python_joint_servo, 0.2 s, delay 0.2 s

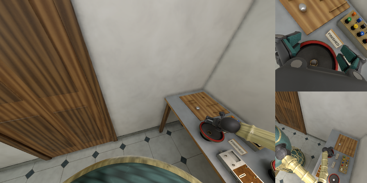R joints 104 79 51 125 36 62 89, 654 -481 109, 56 -25 -79, -40 -92 0, 112. Torso joints 719. Base. Camera 133 19 776, 74 18 -65, 24 -97 0
arm.servo_j([1.823, 1.382, 0.893, 2.185, 0.628, 1.076, 1.559])
arm.gripper.move(0.112)
torso.move(0.719)
base.move(0.000, 0.000, 0.000)

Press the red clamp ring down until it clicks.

arm.servo_j([1.793, 1.355, 0.880, 2.162, 0.595, 1.052, 1.601])
